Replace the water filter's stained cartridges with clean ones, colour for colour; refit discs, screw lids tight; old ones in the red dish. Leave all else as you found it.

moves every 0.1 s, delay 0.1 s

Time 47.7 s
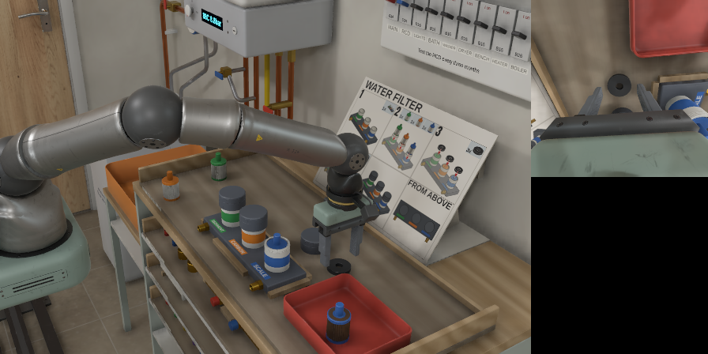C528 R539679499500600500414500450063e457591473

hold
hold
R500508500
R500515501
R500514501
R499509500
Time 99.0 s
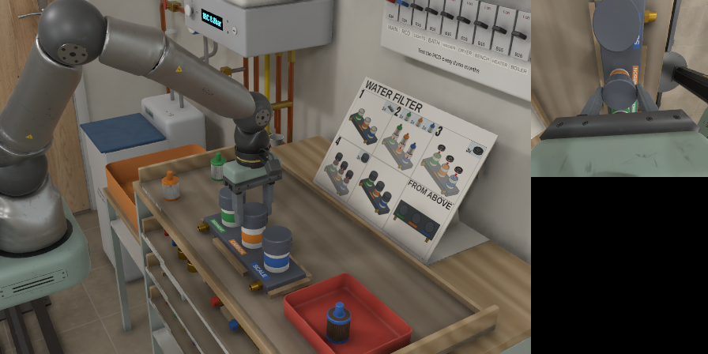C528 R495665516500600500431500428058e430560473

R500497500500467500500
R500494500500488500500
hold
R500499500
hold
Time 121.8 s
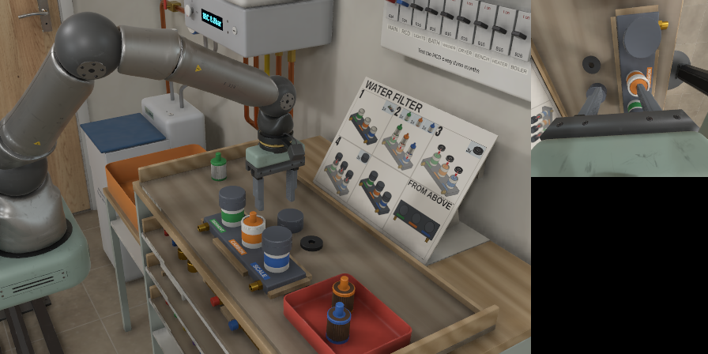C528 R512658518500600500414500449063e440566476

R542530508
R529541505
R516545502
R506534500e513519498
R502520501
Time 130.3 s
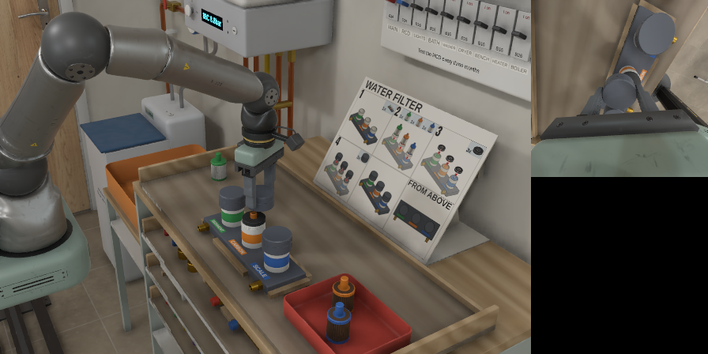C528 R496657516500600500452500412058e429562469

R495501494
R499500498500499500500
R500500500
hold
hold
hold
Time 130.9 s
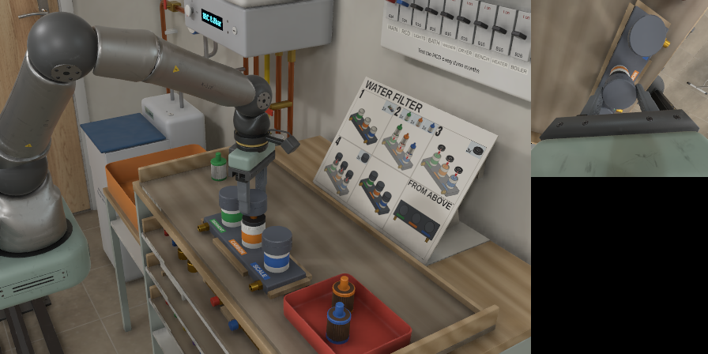C528 R495657516500600500454500411058e428561468

R500505500
R500511500
R501514500
R500514500
R500512500
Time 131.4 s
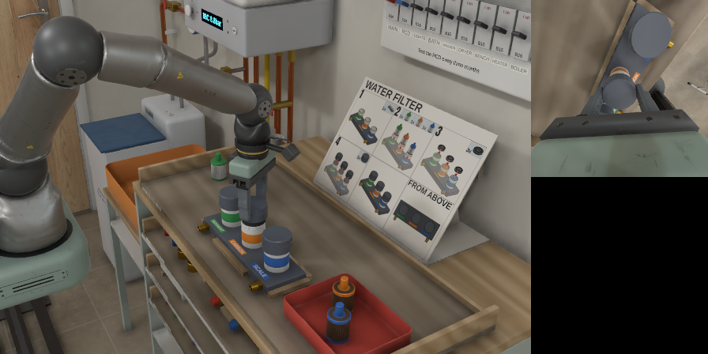C528 R495662516500600500454500411058e430563467

R500509500500504500500
R500505500500525500500e500496507
R500502500500547500500e497489516
R500501500500557500500
R500501500500559500500
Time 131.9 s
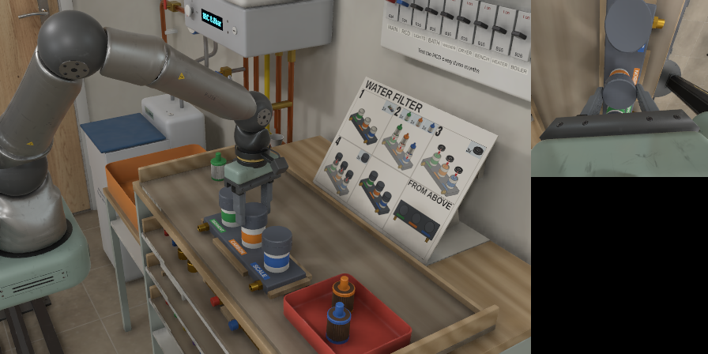C528 R495665515500600500412500452058e430560473

R500501500500559500500
R500501500500559500500e497489522
R500501500500559500500
R500501500500558500500
R500501500500559500500
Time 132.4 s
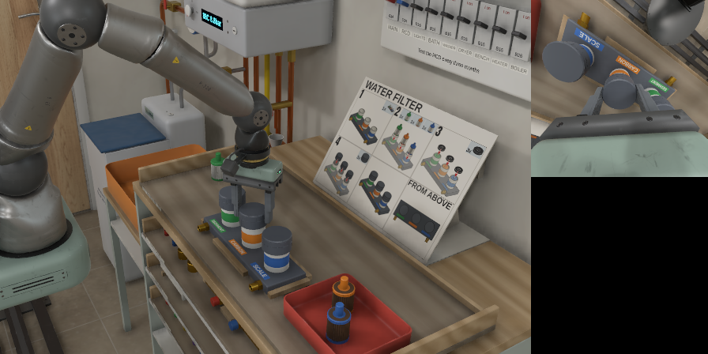C528 R495665515500600500419500558058e428553486

R500501500500559500500e499494518
R500501500500559500500
R500501500500559500500
R500501500500558500500
R500501500500558500500e500497514
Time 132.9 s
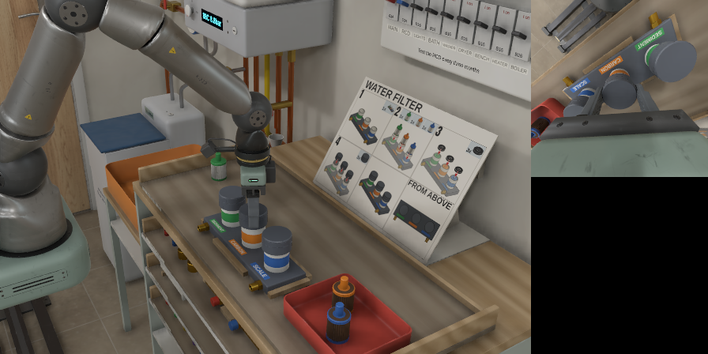C528 R495665515500600500517500599058e427550497

R500501500500559500500
R500501500500559500500
R500501500500559500500
R500501500500559500500
R500501500500559500500e500500511
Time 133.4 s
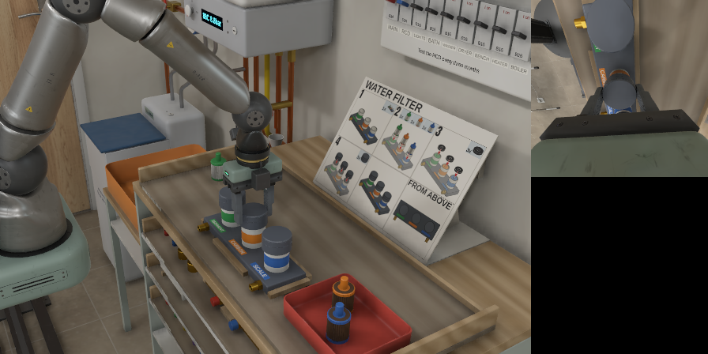C528 R495665515500600500596500527058e426548505

R500501500500559500500
R500501500500558500500
R500501500500558500500
R500501500500559500500
R500501500500555500500e500500509
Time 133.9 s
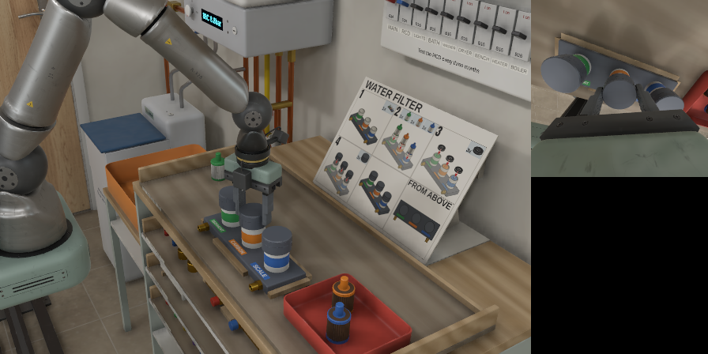C528 R495665515500600500558500418058e426548512

R500501500500534500500
R500501500500512500510
hold
R500500500500495500500
R500500500500474500500
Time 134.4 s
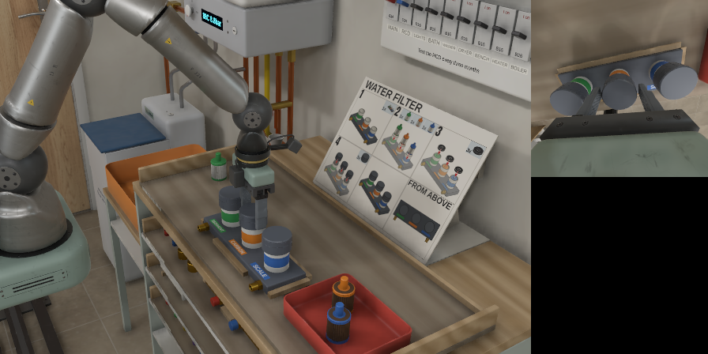C528 R495665515500600500543500410068e426548513

R500500500500453500500
R500500500500443500500
R500500500500441500500
R500500500500441500500e501501484
R500500500500442500500
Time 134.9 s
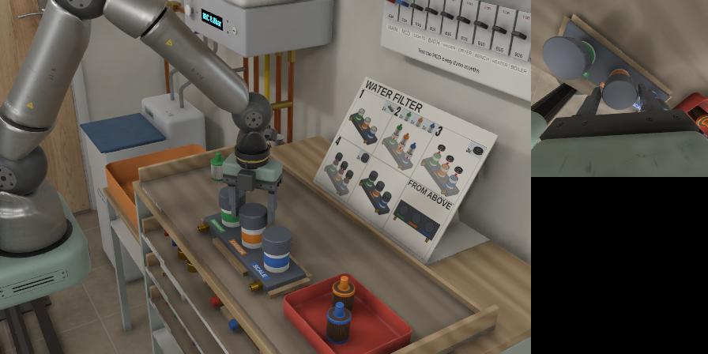C528 R495665516500600500599500490068e426548507

R500500500500442500500
R500500501500441500500
R500500500500441501500
R500500499500441501500e502504483
R500500500500441500500
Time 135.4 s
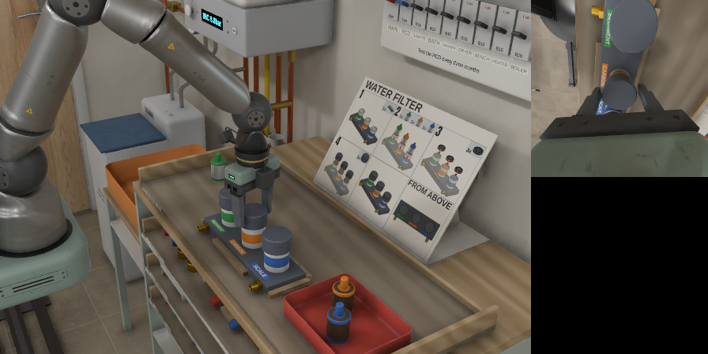C528 R495665516500600500552500585068e427550499

R500500500500442500500
R500500500500442500500
R501500500500441500500e503506480
R500500500500441500500
R500500500500442500500
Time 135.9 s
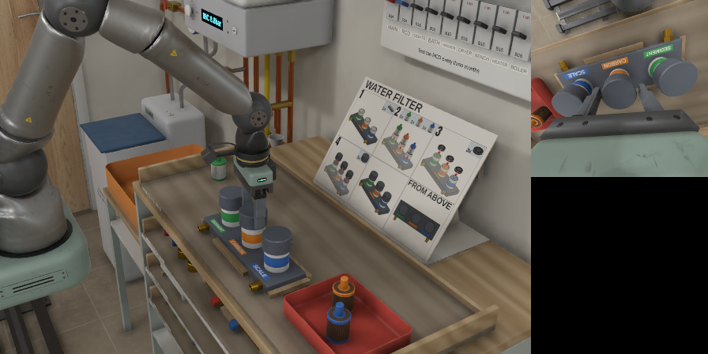C528 R495665516500600500437500578068e427552490

R500501500500442501500
R500500500500441501500e504510477
R500500500500441500500
R500500499500442500500
R500501500500442500500
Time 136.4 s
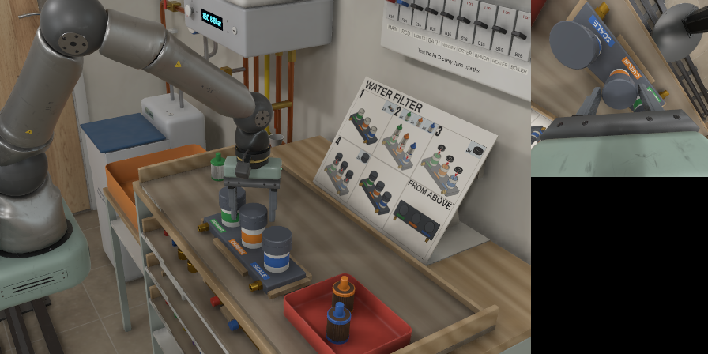C528 R495665516500600500401500488068e429557478

R500500500500445500500e504514476
R500500500500466500500
R500500500501489500460
R500500501500499500460
R500500500500500500460
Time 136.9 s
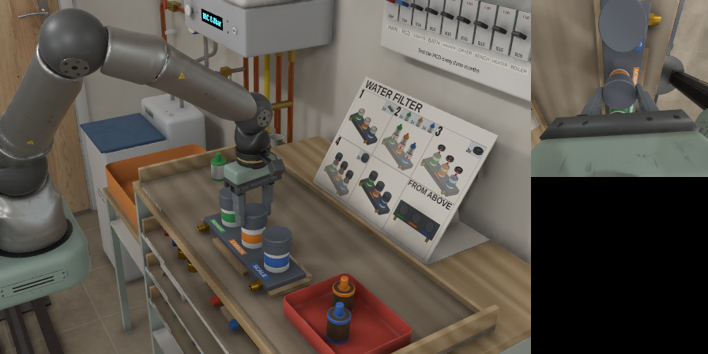C528 R495665515500600500420500440057e430561472

R500500501500500500490
R500500501500501500490
R500500501500501500490
R500500500500500500500
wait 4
R500500501500525500500
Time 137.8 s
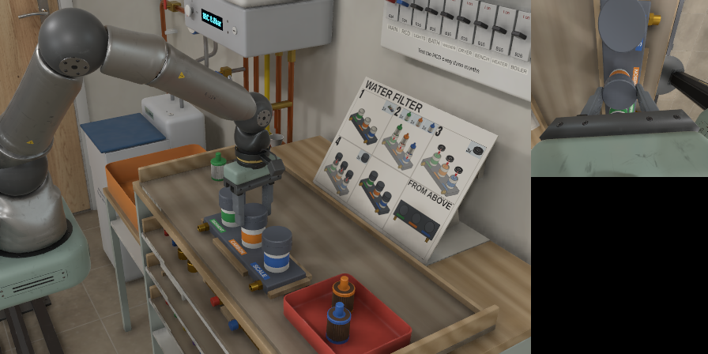C528 R495665515500600500420500440057e430561472

R500500501500550500500
R500500501500558500500
R500500501500559500500e497489521
R500500501500559500500
R500500501500559500500
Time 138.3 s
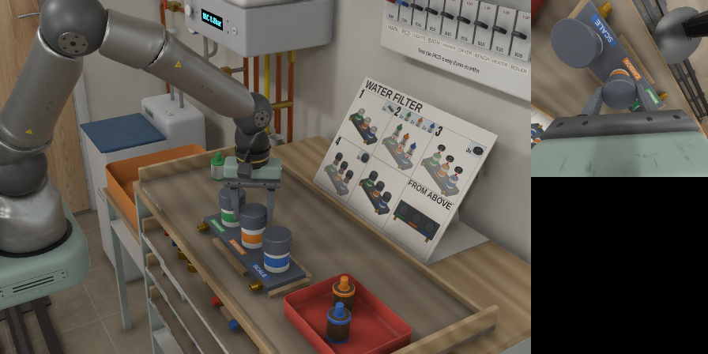C528 R495665515500600500404500528057e429554484

R500500501500559500500
R501500501500558500500
R501500500500558500500e498495516
R501500500500559500500
R501500500500559500500
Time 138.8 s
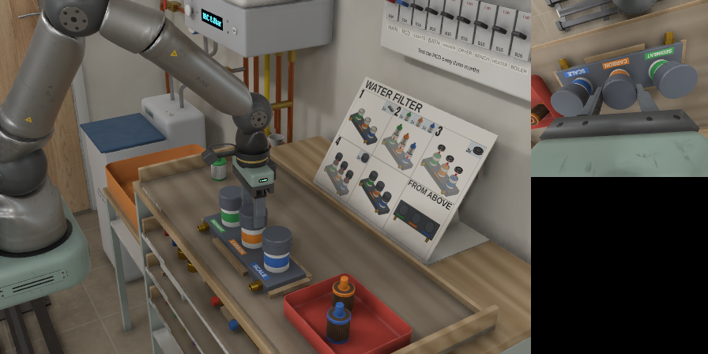C528 R495665515500600500484500599057e427551494

R501500500500559500500
R501500500500559500500e499497514
R501500500500559500500
R501500500500558500500
R501500500500558500500
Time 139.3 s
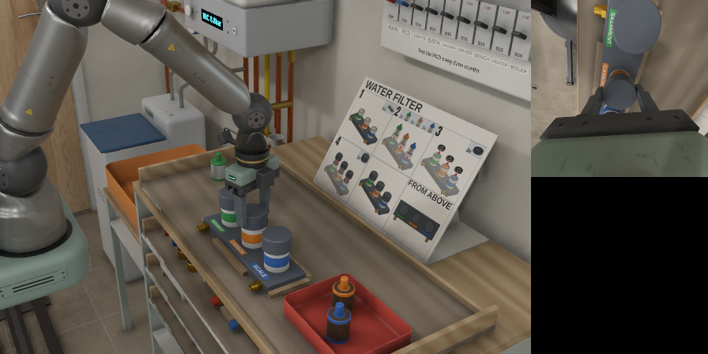C528 R495665516500600500582500557057e427549503

R500500500500559500500e499499512
R500500500500559500500
R500500500500559500500
R500500500500559500500
R500500500500559500500
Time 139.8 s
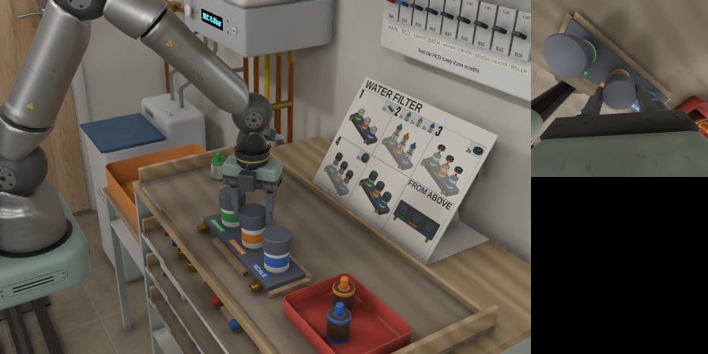C528 R495665516500600500587500451057e426548511

R500500500500554500500e500500509
R500500500500533500500
R500500500500512500510
hold
hold
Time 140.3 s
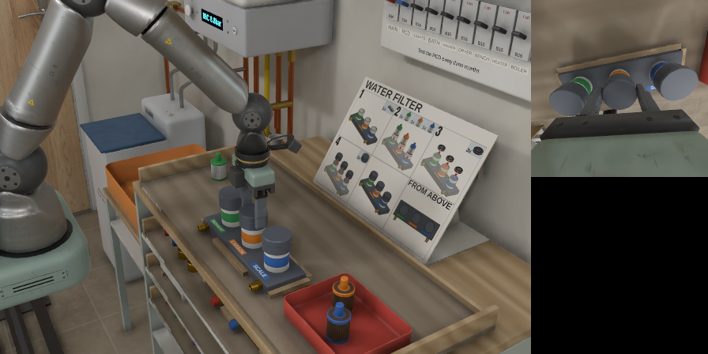C528 R495665516500600500540500409067e426548514

hold
R500500500500495500500
R500500500500475500500
R500500500500453500500
R500500499500443500500
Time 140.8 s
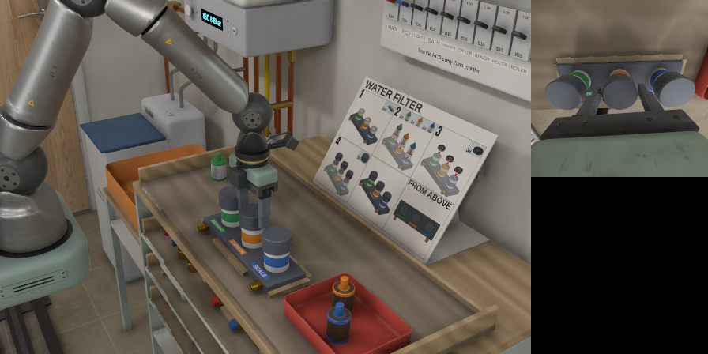C528 R495665516500600500571500430067e426548512

R500500500500442500500
R500500500500441500500e501501484
R500500500500441500500
R500500499500441500500
R500500501500441500500
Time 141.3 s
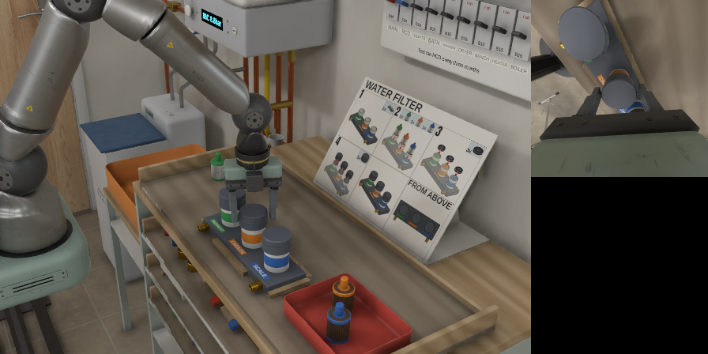C528 R495665515500600500594500534067e426549504

R500500500500442501500
R500500500500442501500e502503483
R500500500500442500500
R500500500500441500500
R500500500500441500500
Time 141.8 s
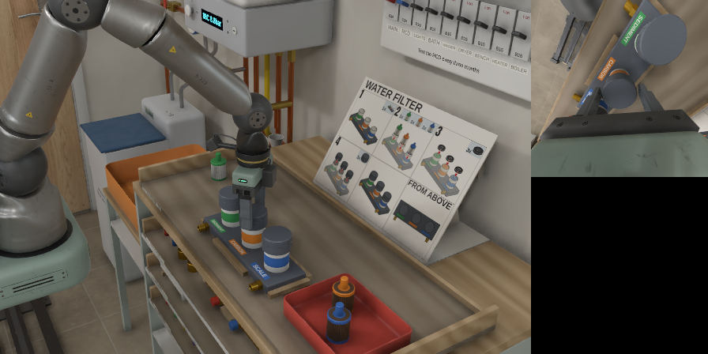C528 R495665516500600500510500599067e427550496

R500501500500442500500e502505480
R499500500500442500500
R500500500500441500500
R500500500500441500500
R500500500500442500500e503510478
